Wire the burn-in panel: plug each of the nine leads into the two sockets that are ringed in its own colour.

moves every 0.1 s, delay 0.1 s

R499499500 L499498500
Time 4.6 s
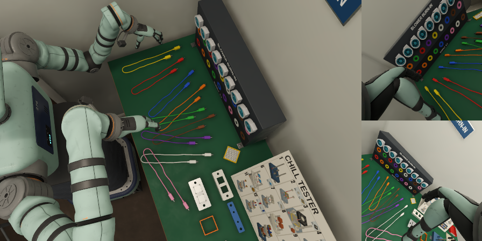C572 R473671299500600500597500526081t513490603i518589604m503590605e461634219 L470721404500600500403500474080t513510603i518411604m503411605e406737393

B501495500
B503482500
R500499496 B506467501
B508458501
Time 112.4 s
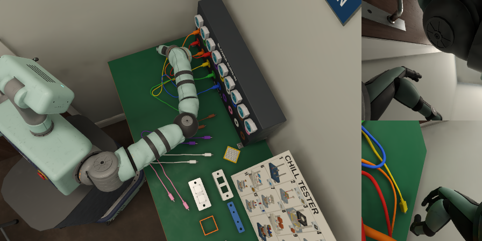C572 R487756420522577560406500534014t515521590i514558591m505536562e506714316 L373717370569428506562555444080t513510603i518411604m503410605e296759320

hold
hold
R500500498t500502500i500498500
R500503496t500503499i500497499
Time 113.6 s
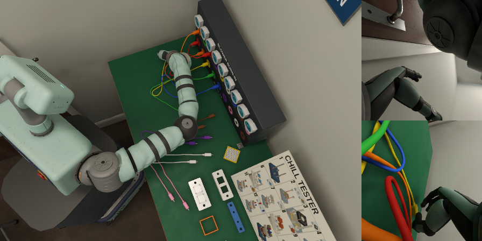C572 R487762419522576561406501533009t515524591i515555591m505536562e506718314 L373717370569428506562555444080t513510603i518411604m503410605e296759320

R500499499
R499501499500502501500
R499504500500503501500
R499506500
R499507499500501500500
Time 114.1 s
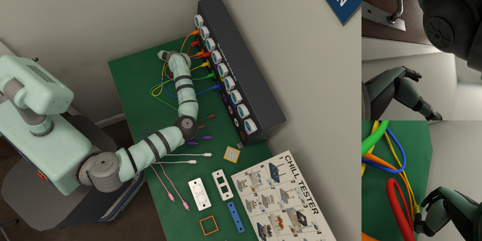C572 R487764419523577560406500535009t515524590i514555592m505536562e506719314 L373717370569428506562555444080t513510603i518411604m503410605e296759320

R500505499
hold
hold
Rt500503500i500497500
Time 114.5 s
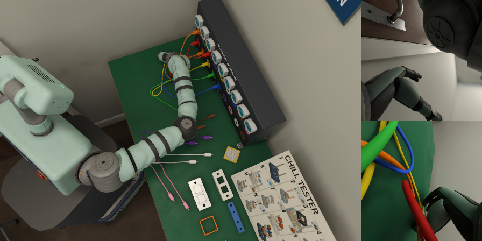C572 R487767419523577560407500536009t515524590i514555592m505536562e506720315 L373717370569428506562555444080t513510603i518411604m503410605e296759320

Rt500505500i501495500
Ri501495500
Ri501495500
Rt500498500i500499500
Rt501505496i501492495m500500499
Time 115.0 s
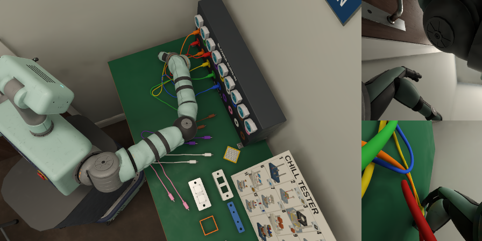C572 R487766419523577560407500536003t515528591i515551592m505536562e506720315 L373717370569428506562555444080t513510603i518411604m503410605e296759320

Rt502515491i503484489m500500497
Rt503522486i505479484
Ri505480485m500500497
Rm500500497
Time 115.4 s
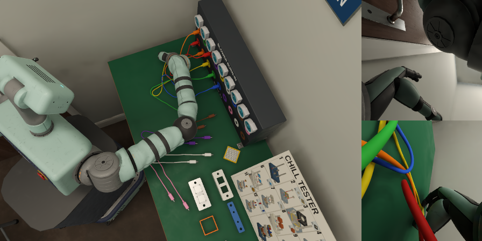C572 R487767419523577560407500536003t515528590i516549591m505536559e506720315 L373717370569428506562555444080t513510603i518411604m503410605e296759320

Rt503522486i505479485
Rm500500497
Ri505478484
hold
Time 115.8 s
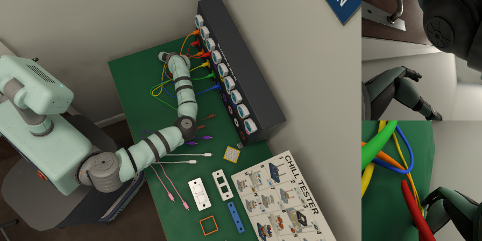C572 R487766419523577560407500536002t515528590i515549592m506536556e506720315 L373717370569428506562555444080t513510603i518411604m503410605e296759320

Rt503523485m500500498
R500497499
R500493499
R499486499i505477482m500501499
R496474496500502500500e506480498
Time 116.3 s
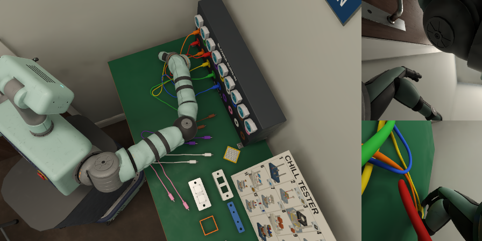C572 R487765419523577560407500536002t515528591i515549592m506536554e506720315 L373717370569428506562555444080t513510603i518411604m503410605e296759320

R495464491500505500500e509468493
R498458482500509500500e512462486
R503455474500512500500e514458477
R510461468499514500500e513460471
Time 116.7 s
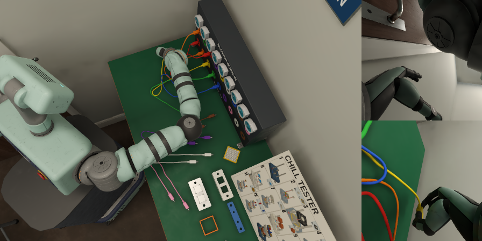C572 R487751415528576558410500544003t515528591i516549593m506537553e510706310 L373717371569428506562555444080t513510603i518411604m503410605e296759320

R517466464499515501500
R523472461500516501500
R527477460500517500500
R530482460499517500500
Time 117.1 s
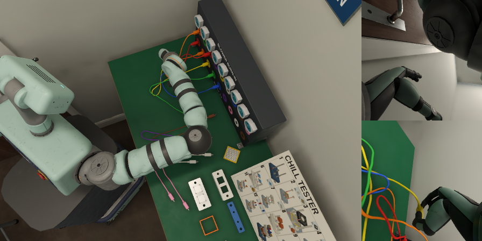C572 R494736399540577550422499563003t515528591i515549593m506537553e515691295 L373717370569428506562555444080t513510603i518411604m503410605e296759321

R533486461499517500500
R536490463499517500500
R539494465499517500500
R541499468499515500500
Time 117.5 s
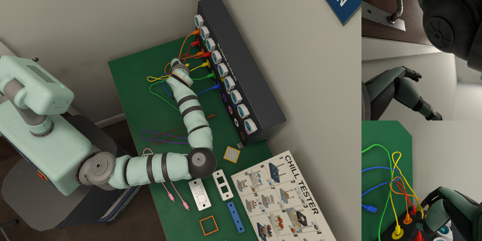C572 R509730382552577538441499581003t515528591i515549593m506537553e517686277 L373717370569428506562555444080t513510603i518411604m503410605e296759321

R542502473500513499500
R540505483500510499500e499501486
R536508492499507500500e500501498
R525507499499504500500
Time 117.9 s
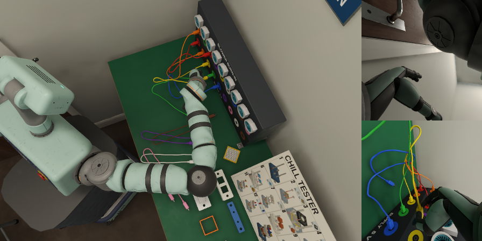C572 R530732370558577526460500592003t515528591i515549593m506537553e517686266 L373717370569428506562555444080t513510603i518411604m503410605e296759321

R514504502500502499500
R506501502
hold
hold
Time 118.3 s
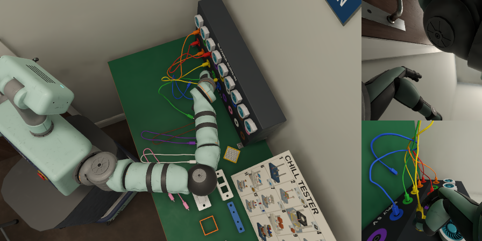C572 R536734370559577524462500593003t515528591i515549593m506537553e517687267 L373717370569428506562555444080t513510603i518411604m503410605e296759321

hold
hold
hold
hold
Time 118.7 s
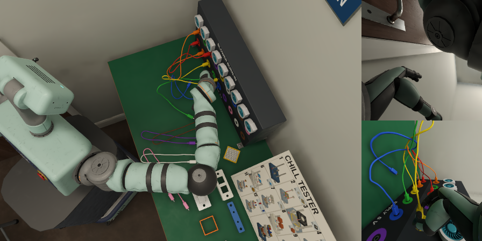C572 R536734370559577524462500593003t515528591i515549593m506537553e517687267 L373717370569428506562555444080t513510603i518411604m503410605e296759321

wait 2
R501498501
R503498503500500501500
R503498503
R503499503
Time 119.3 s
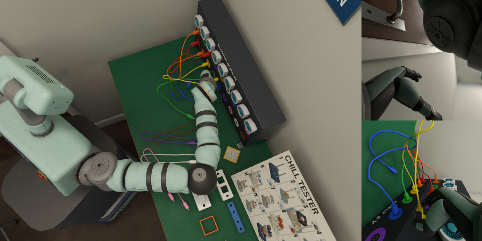C572 R537734371559577524462500593003t515528591i515549593m506537553e517687268 L373717370569428506562555444080t513510603i518411604m503410605e296759321

R504498502
R505498502
R506498502
R507499501
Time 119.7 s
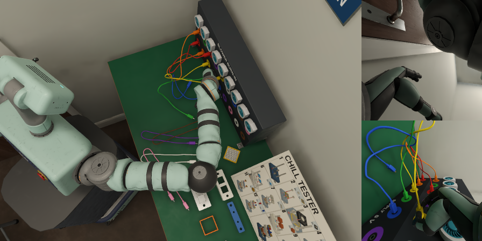C572 R539734372559577524462500593003t516528591i516548593m506537553e517688269 L373717370569428506562555444080t513510603i518411604m503410605e296759321

R509500501
R511501501
R512501501
R511500501
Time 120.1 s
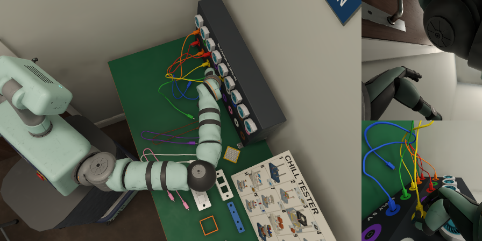C572 R542734373559577524462500593003t517528591i516549593m506537553e518688270 L372717370569428506562555444080t513510603i518411604m503410605e296759321

hold
hold
hold
R502499499t500519489i504482487
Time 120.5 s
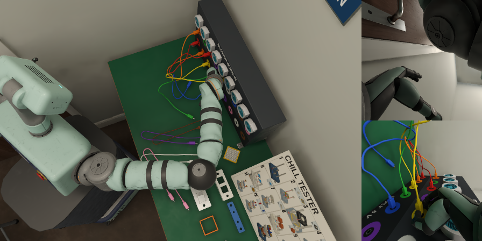C572 R543734374559577524462500592003t518528591i516549593m506537553e518688271 L372717370569428506562555444080t513510603i518411604m503410605e296759321

R500498500t499507497i501493497
R500498500t500499500i500501500
R500498500
R499498499t500498500i500502500
R497499498t500497500i500503500
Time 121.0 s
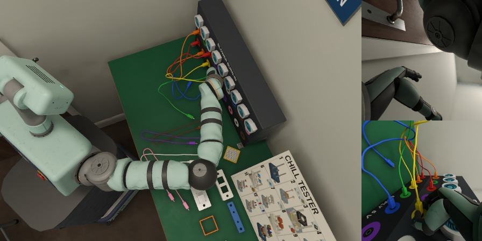C572 R543734374559577524462500593004t518527591i515549593m506537553e518688271 L373717370569428506562555444080t513510603i518411604m503410605e296759321

R491499496t499494500i499507499m500500501
R486500493t497503500i500498499m500499509
R485502493t497505500i500494499
R488504495t497505500i500495500
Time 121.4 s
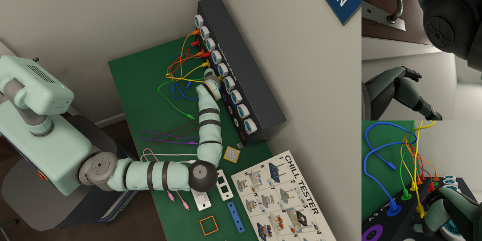C572 R540735372559577524462500593010t517523591i515554592m506537555e517688269 L373717370569428506562555444080t513510603i518411604m503410605e296759321

R494504498t499503500i501495500
R498502499t499498499i500499499
Rt501506496i502491495m500500499
R499499499t502516490i503483488m500500497
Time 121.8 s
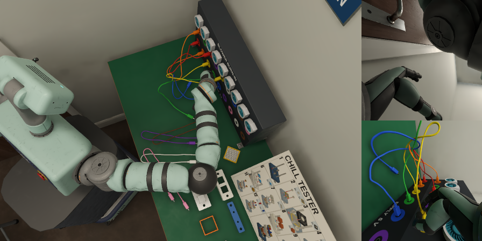C572 R537737371559577524462500593002t514527591i515548592m506536562e517688268 L373717370569428506562555444080t513510603i518411604m503410605e296759321

Rt503522486i504480485
Rt502514492i502488492m500500497
Rt501510495i501491495m500500497
Rt500498503i499502503m500500503
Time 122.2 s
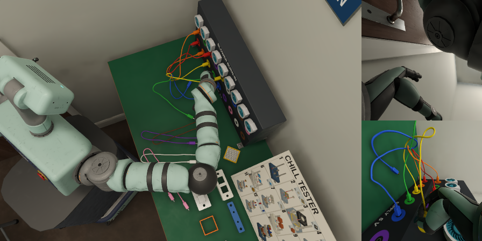C572 R537737371559577524462500593000t515533588i517541589m506536559e517688268 L373717370569428506562555444080t513510603i518411604m503410605e296759321

R501498501t499503502i499501502
R503498501
R505498501t499504501
R508499501t499503498i501495497
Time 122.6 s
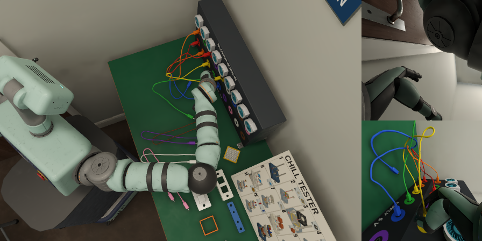C572 R537737371559577524462500593000t516534590i516544592m506536562e517689268 L372717370569428506562555444080t513510603i518411604m503410605e296759321

R510500501t500511493i503487492m500500498
R511500500t502518486i505481485m500500497
R513500500t502520485i505481485
R514499500m500500497
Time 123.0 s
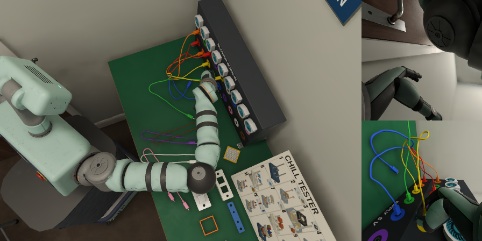C572 R538737371559577524462500592000t517535589i516542590m506536560e518689269 L372717370569428506562555444080t513510603i518411604m503410605e296760321

R510499500m500500497
hold
Rm500500497
hold
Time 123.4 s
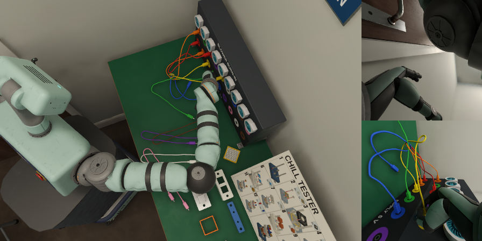C572 R539737371559577524462500592000t517535589i516542590m506536556e518689269 L372717370569428506562555444080t513510603i518411604m503410605e296760321

Rt501519486i504482486
R505499500t500512492i503489492m500500501
R501498500500500500500t498498498i500504499
R500498500t497487501i498515501m499500506
R499498499t497486502i498516502
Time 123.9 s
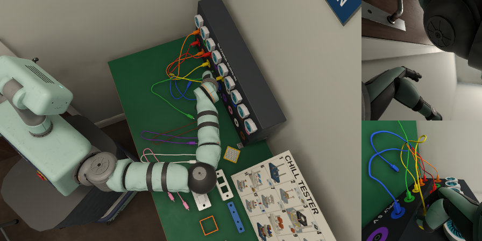C572 R539737372559577524462500592000t517533588i516546589m506536557e518689268 L373717371569428506562555444080t513510603i518411604m503410605e296760321

R497497498t497486503i498513502
R496497498m500501504
R494495498t499498500
R491491496
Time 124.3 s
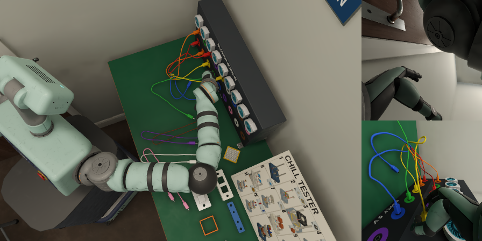C572 R538736371559577524462500592015t514520591i514558591m505537562e518689268 L373717370569428506562555444080t513510603i518411604m503410605e296759321

R482485491500504500500
R471483485500509500500
R467492476499517500500e496489492
R468503469499525501500e498494496
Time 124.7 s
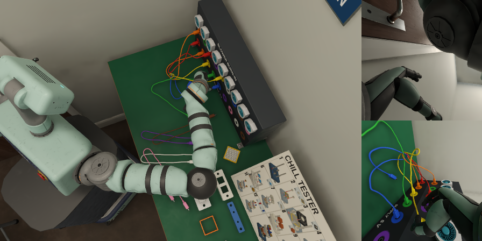C572 R527732364562577515476500597015t514521591i514559591m505537563e516685263 L373717370569428506562555444080t513510603i518411604m503410605e296759321

R473512468500528500500e500499504
R479520470500529500500e502502514
R483527472499530500500e505509523
R486531474499529500500e505512528
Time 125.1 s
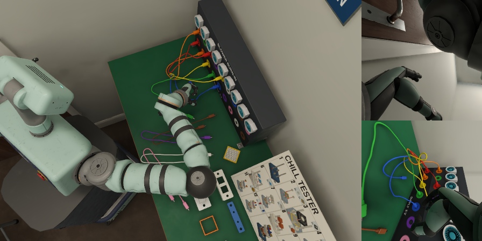C572 R518738351563577492514500599015t514521591i514559591m505537563e516685265 L373717370569428506562555444080t513510603i518411604m503410605e296759321

R489533480499524499500e504513530
R492533485499519499500e502514530
R495525491499511500500
R497516495499504500500
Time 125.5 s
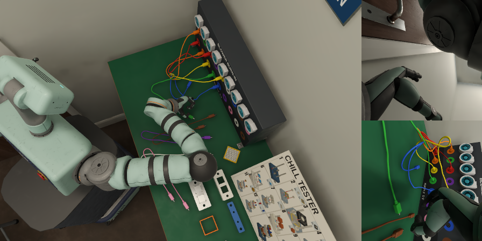C572 R514753343557577471545500589015t514521591i514559591m505537563e518690277 L373717370569428506562555444080t513510603i518411604m503410605e296759321

R498507498500501500500
R499501499
hold
hold
R499503500
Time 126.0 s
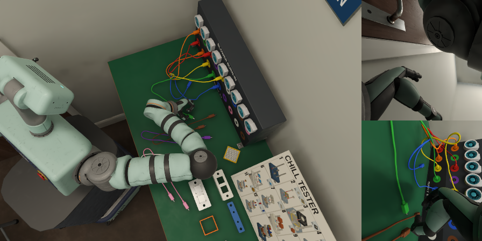C572 R513756342557577470547500588015t514521591i514559591m505537563e518693279 L373717370569428506562555444080t513510603i518411604m503410605e296759321

R499509500
R500515499500501500500
R500519499
R499517500
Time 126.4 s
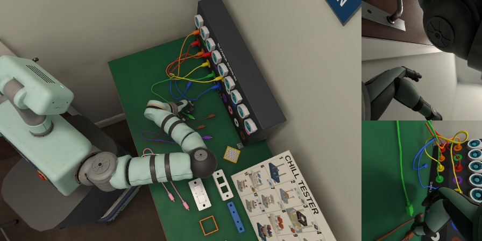C572 R513761342556577469547500588015t514521591i514559591m505537563e519695280 L373717370569428506562555444080t513510603i518411604m503410605e296759321

R499511499
R499504499
hold
hold
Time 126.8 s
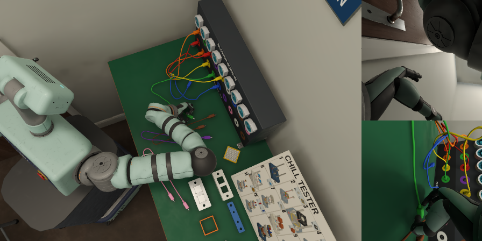C572 R513766342556577469548500588015t514521591i514559591m505537563e519699282 L373717370569428506562555444080t513510603i518411604m503410605e296759321

Rt501505500i500495500
hold
hold
Ri501495500
Ri500495500
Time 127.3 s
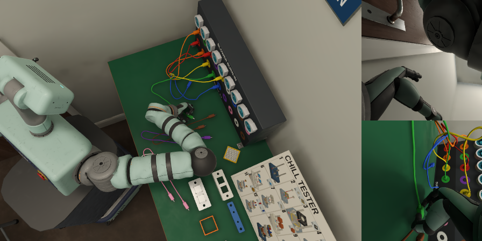C572 R513766342556577469547500588008t514525591i515554591m505537563e519699282 L373717370569428506562555444080t513510603i518411604m503410605e296759321

Rt500501500
Rt500502500i500495500
Rt500503500i501495500
Rt500499500i500499500
Rt501507496i502492495m500500498
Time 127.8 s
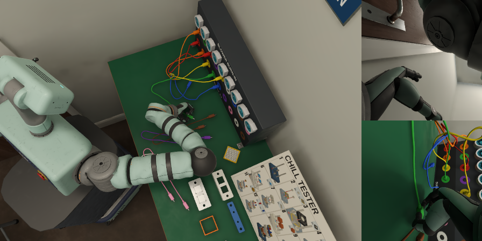C572 R513766342556577469547500588004t515527591i515549592m505537563e519699282 L373717370569428506562555444080t513510603i518411604m503410605e296759321

Rt502516490i503485489m500500497
Rt503522486i504481485
Rm500500497
Rt503523486i504479485m500500497
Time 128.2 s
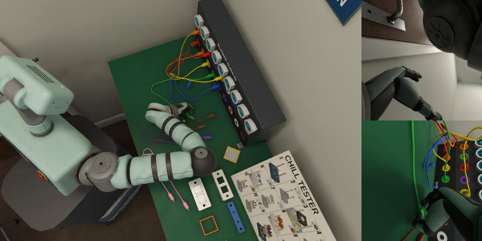C572 R513766342556577469547500588003t515527590i516548591m505537560e519699282 L373717370569428506562555444080t513510603i518411604m503410605e296759321

hold
Rm500500497
Rt503523485
hold
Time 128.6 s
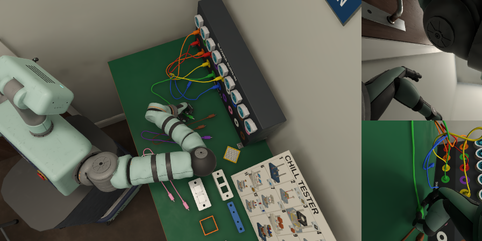C572 R513766342556577469547500588003t515527591i516548592m505537557e519699282 L373717370569428506562555444080t513510603i518411604m503410605e296759321

Rm500500498
R500496499
R499491499
R499481501500499500500i505479483m500501498
R498470504500496500500
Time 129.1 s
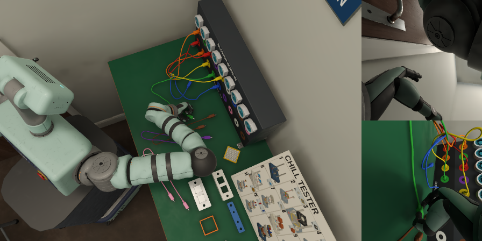C572 R513765342556577469547500588003t515527591i516548592m505537554e519698281 L373717370569428506562555444080t513510603i518411604m503410605e296759321

R495463512500492500500
R493460523500489499500
R491463533500486499500
R490469540500484500500e496486515
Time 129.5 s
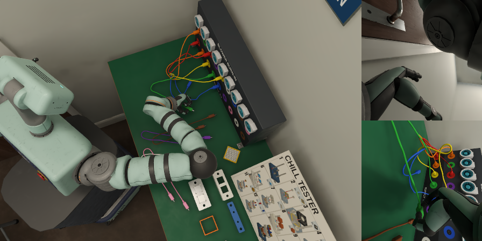C572 R512750348560577476537500593003t515527591i515548592m505538553e518691280 L373717370569428506562555444080t513510603i518411604m503410605e296759321

R491474543500482500500e496492517
R491478544501482500500e497498517
R493483545501482500500e497500518
R495486546501481500500
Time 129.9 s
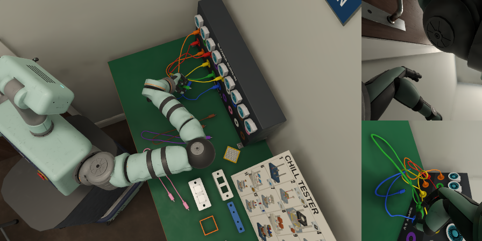C572 R508739368564577492512501599003t515527591i515548592m505538553e516687287 L373717370569428506562555444080t513510603i518411604m503410605e296760321

R497488547501481500500
R500491548501482500500
R505493549501483500500
R511496548501484500500
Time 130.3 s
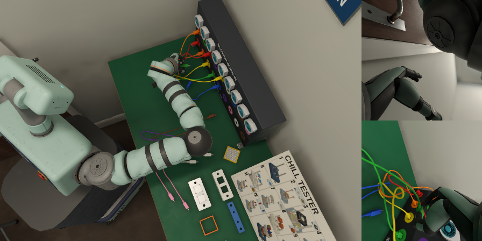C572 R507733390563577510484501599003t515527591i515548592m505538553e514688297 L373717370569428506562555444080t513510603i518411604m503410605e296759320

R517499542501486500500
R523502532501490500500
R523503521501494500500
R517503511
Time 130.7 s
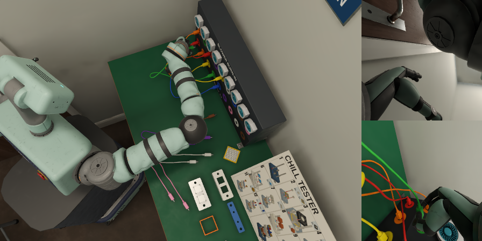C572 R515733410560577523464501593003t515527591i515548592m505538553e511693307 L373717371569428506562555444080t513510603i518411604m503410605e296759320

R510502504
R504500500
hold
hold
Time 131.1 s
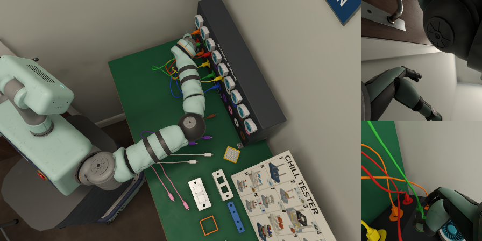C572 R519734412559577524463500593003t515527591i515548592m505538553e510694308 L373717370569428506562555444080t513510603i518411604m503410605e296759320

R502498501
R505498502500501501500
R505499503499501502500
R505499502499501502500
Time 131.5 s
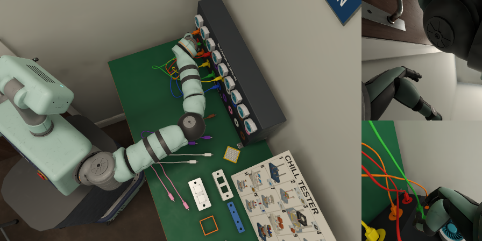C572 R520734413559577523463500593003t515527591i515548592m505538553e510694309 L373717370569428506562555444080t513510603i518411604m503410605e296759320

R506498501
R506498501
R506498501
R507499501
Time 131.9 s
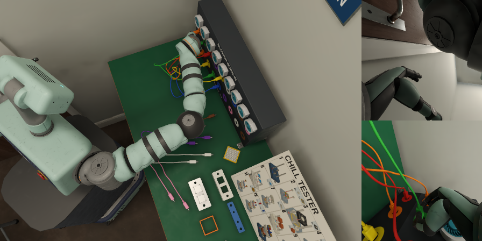C572 R523734414557579522464500593003t515527591i515548592m505538553e509695310 L373717370569428506562555444080t513510603i518411604m503410605e296759320

R509500500
R510500500
R511500500
R511501500
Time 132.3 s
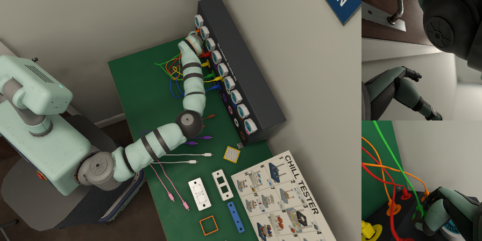C572 R525734415558579522464500593003t516528591i515548592m505538553e509696311 L372717370569428506562555444080t513510603i518411604m503410605e296759320

R510500499
hold
hold
hold
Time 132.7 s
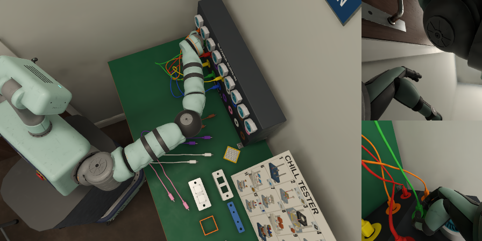C572 R526734415557579523463500593003t518527591i516548592m505538553e509696312 L372717370569428506562555444080t513510603i518411604m503410605e296760321

R505500499t500518490i503483489
R501499500500500500500t500506497i501494497e499496501
R500499499t500499500i500501500
R500498499
R497496498t500498500i500502500
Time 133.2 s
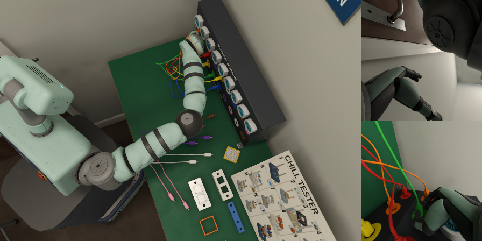C572 R526734415557579523463500593004t518527590i516548592m505538553e509695312 L373717370569428506562555444080t513510603i518411604m503410605e296760321

R491492495t500497500i500503500
R483486492t499494500i499507499m500500501
R475483490t498492501i499508500m500499504
R468485486t497496500m500500505
